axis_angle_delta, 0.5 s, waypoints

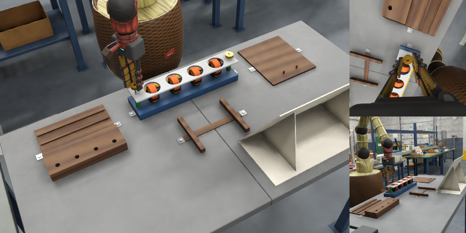R 418 -329 137, 0 -1 -100, -99 -12 0, 27. Camera 1237 -832 992, -53 43 -73, 67 74 -5

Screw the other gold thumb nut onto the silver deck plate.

position: -0.1 0.1 -1.0; gripper: 1.8
